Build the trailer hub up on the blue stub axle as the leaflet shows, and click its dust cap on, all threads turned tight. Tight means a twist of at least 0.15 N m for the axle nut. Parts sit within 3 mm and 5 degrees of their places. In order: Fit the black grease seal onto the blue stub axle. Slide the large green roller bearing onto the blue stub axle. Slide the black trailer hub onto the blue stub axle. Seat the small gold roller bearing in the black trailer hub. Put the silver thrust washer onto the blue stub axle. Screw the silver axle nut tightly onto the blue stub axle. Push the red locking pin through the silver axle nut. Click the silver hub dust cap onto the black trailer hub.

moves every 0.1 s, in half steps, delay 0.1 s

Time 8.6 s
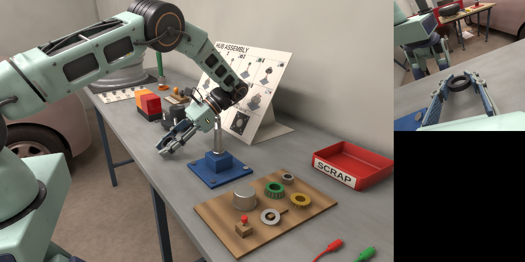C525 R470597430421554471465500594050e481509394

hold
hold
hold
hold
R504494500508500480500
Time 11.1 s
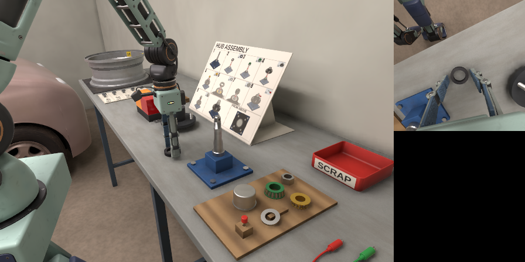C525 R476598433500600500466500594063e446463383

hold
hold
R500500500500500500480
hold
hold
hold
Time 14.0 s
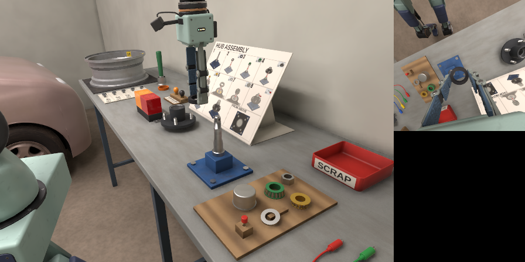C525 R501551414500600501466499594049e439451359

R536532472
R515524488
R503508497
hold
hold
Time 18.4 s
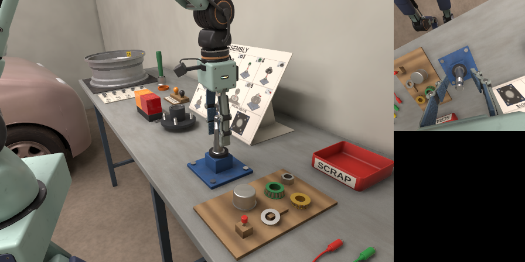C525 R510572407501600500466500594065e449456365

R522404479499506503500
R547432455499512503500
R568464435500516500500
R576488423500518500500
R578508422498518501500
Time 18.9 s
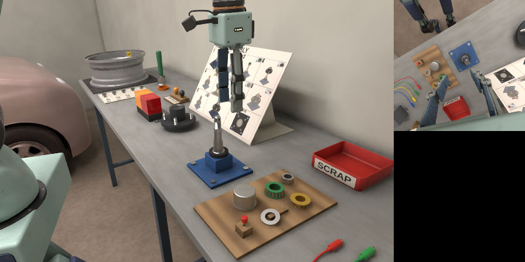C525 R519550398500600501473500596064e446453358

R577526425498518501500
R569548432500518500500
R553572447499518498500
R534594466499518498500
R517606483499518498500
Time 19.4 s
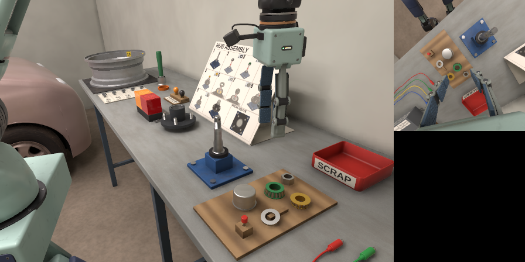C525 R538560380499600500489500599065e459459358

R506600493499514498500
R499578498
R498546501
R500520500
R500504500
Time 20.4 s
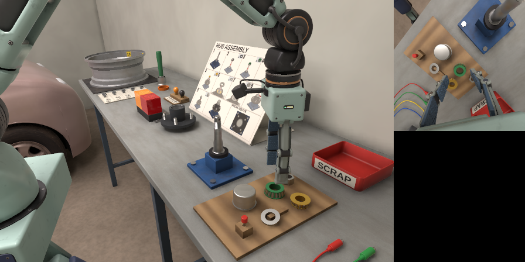C525 R540583377500600500500500600065e468466361

R501552502
R501554502
R500544500
R500528500
R500512500
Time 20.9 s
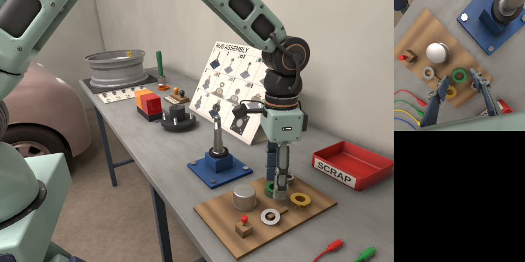C525 R540595378500600500500500600061e474471363

hold
hold
R500500500
R500500500500500500475
hold
hold
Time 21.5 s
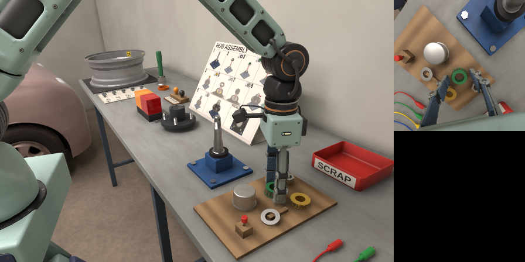C525 R540596378500600500500500600057e474471363

hold
hold
hold
R500496500
R500476500
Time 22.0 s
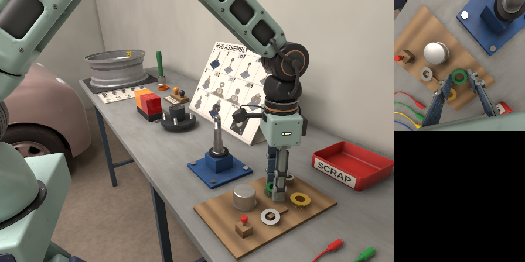C525 R540596378500600500500500600045e474471363

R500450500
R500422500
R501402502
R497392503
R492394507
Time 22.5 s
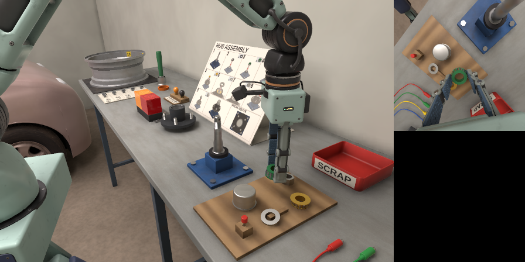C525 R541581378500600500500500600045e467465360

R483400519
R469406531
R453426545
R438446559
R431472568
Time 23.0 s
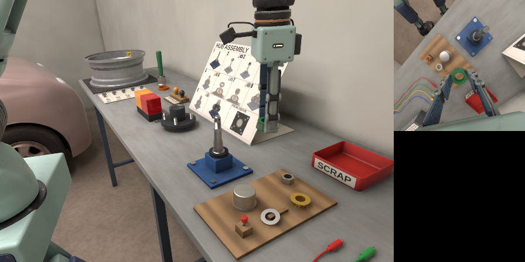C525 R532554386500600500500500600045e452455358

R427488574
R423500575
R427506569
R448520549
R470530528
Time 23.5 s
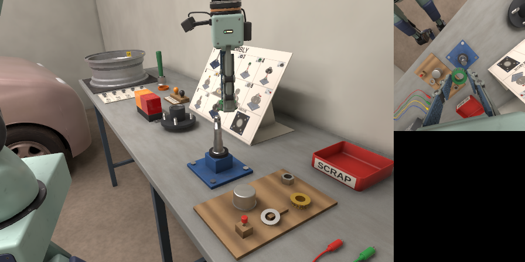C525 R514552403500600499500501600045e444452360

R490522512
R497508503
hold
hold
R502520499
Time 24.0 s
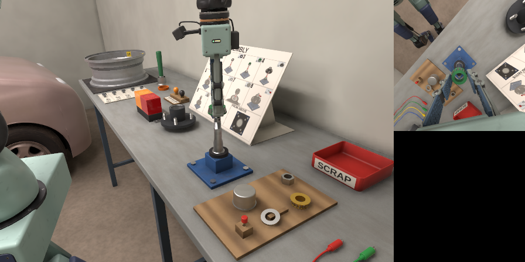C525 R510556407500600500500500600045e443453362

R500544500
R500564500
R500568500e516514522
R499570498e517514524
R499564498
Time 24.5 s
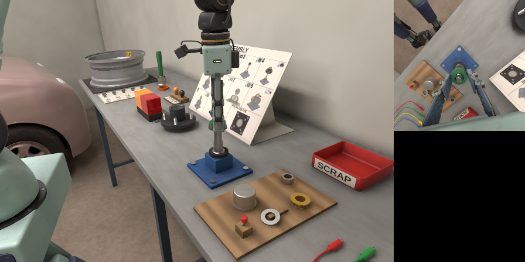C525 R510568407500600500500500600045e447455365

R502546499502500499500
R500528500
R500520500
R500520500
R500520500
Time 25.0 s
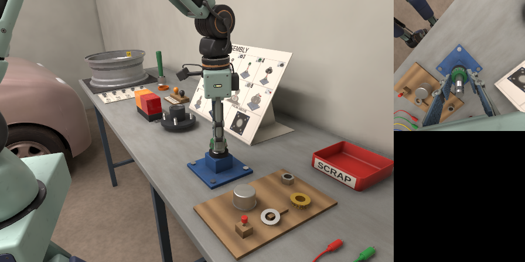C525 R510580407500600500500500600045e451458369

R500518500
R500518500
R500524500
R500526500
hold
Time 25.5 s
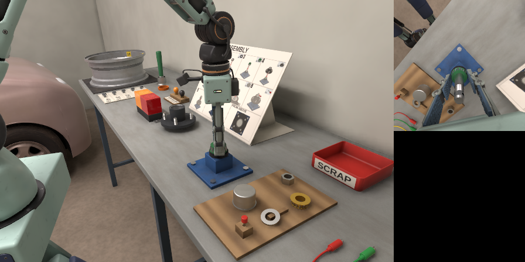C525 R510583407500600500500500600045e452459370

hold
R500512500
R500502500
R500500500
hold
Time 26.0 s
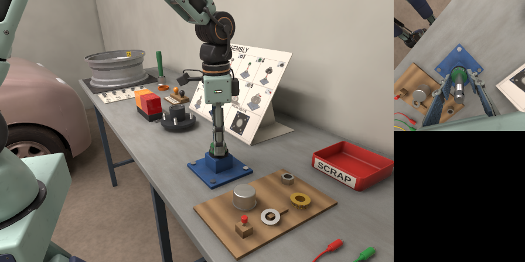C525 R510583407500600501500499600045e452459369

hold
R500500500500500500529
hold
hold
hold
hold
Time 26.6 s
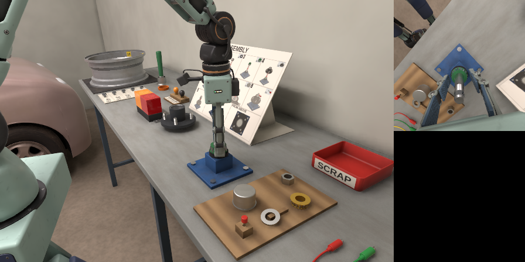C525 R510583407500600501500499600064e452459369

hold
R500488500
R500466500
R500438500
R500414500
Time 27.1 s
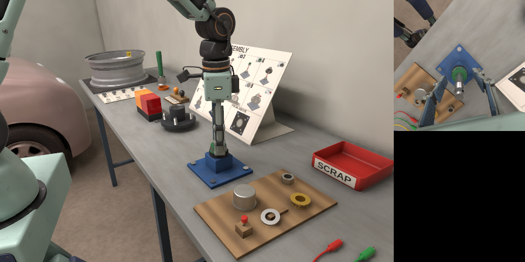C525 R510579407500600501500499600074e451458368

R500400504
R496398508498498501500
R489414528498492501500
R476438558500486500500
R466466581500482500500
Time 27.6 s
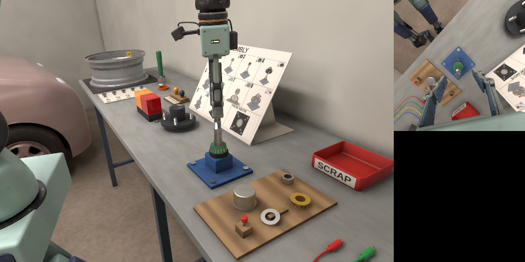C525 R509554410500600500497500600074e442452362

R460488595498478501500
R460500595498476501500
R460502595501476502500
R459500596503478501500
R459502596502478499500
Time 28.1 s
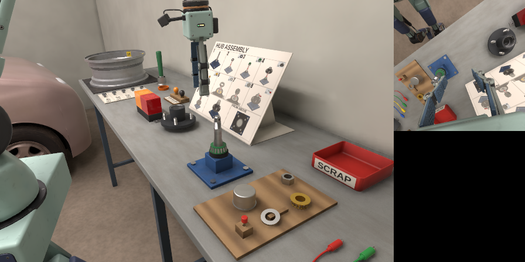C525 R499550434500600500477500597074e443456371

R459502596502476499500
R460502594500478500500
R460502595500478500500
R459504596502476499500
R460512594503476501500
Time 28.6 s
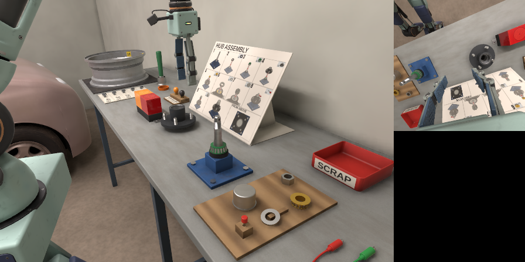C525 R488550460500600499457501591074e445464386

R461526591503478501500
R468548580502480499500
R475570560502480499500
R484574538502486499500
R492566520502492499500
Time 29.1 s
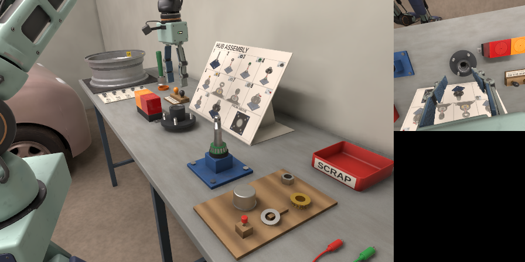C525 R479560482500600500440500580074e446478401

R496542506
R500518500
hold
hold
hold
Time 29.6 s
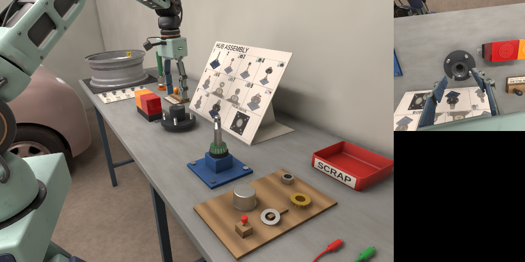C525 R478570484500600500437500578074e447482404

R497524499
R496548500
R498570501
R498576501
R500564500
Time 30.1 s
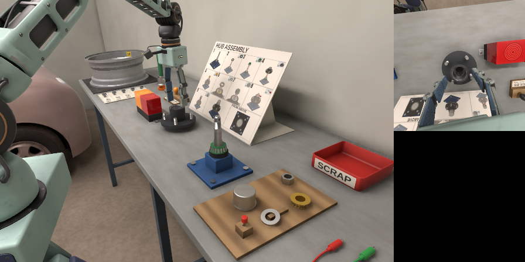C525 R477579484500600500437500578074e447484405

R500540500
R500516500
R500504500
hold
hold
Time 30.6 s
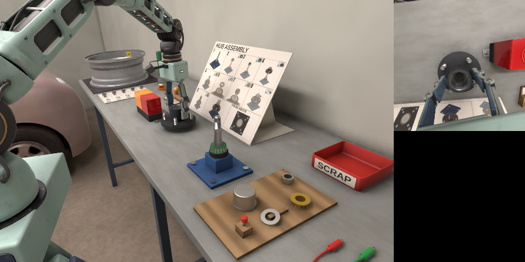C525 R477589484500600500437500578074e448487407

R500498500500500500471
hold
hold
hold
hold
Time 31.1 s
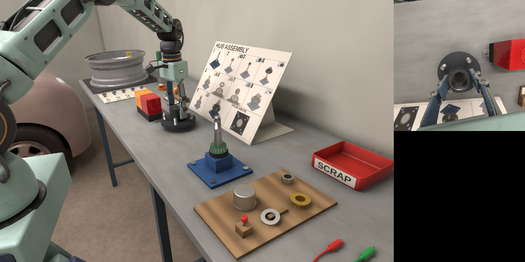C525 R477588484500600501437500578058e448487407

hold
R500498500
R500484500
R500464500
R500430500500500500500
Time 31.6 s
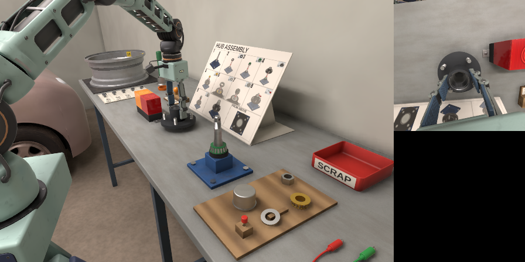C525 R477588484500600500437500578057e448487407

R501398502
R500372500502502499500
R502368495502504499500
R507374485502506499500
R514384469500506500500
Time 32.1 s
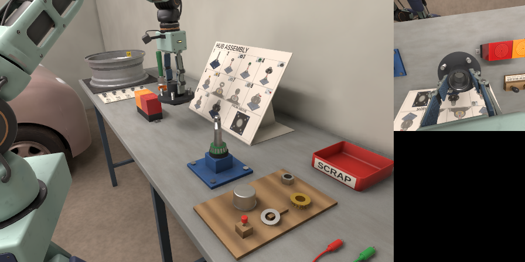C525 R477562484500600500439500579057e446480403

R523398447500506500500
R531412427
R537438410500504500500
R541456402500506500500
R543474397500506500500
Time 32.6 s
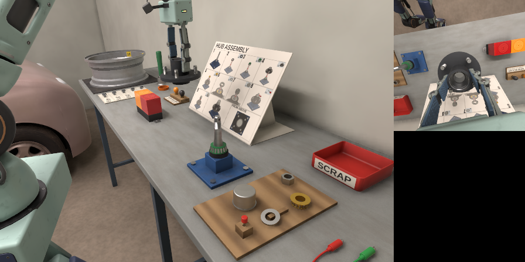C525 R485542466499600500443499582057e445467390

R543482397499506498500
R544486394
R544486392498504501500
R544486394500506500500
R543488397500506500500
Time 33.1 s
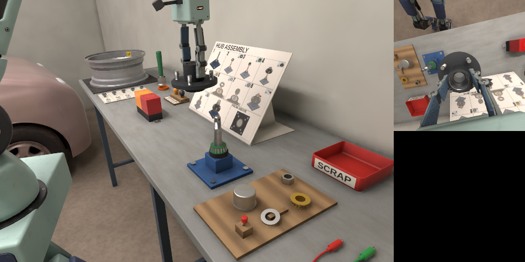C525 R497541438499600500447499584057e443456372

R541488398497506499500
R542490399497506499500
R539494409
R531500423500502500500
R519510453
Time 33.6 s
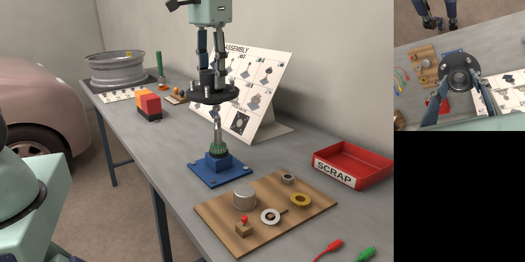C525 R509542412500600500450500587057e441451360

R506514476
R502508493
hold
hold
hold
hold
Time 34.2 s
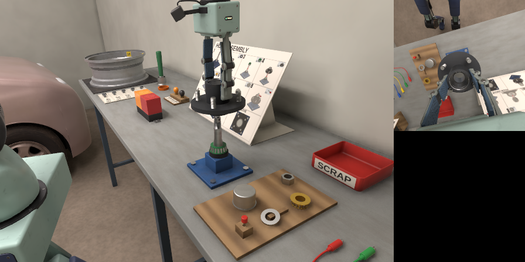C525 R511546407500600500450500587057e442451358

hold
R496488500
hold
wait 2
R497510497
R497532497
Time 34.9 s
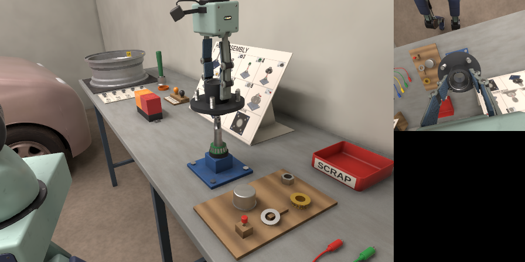C525 R510546407500600500450500587057e442451358

R497550499
R500556500e516512522
R497560499
R497556499
R497546497
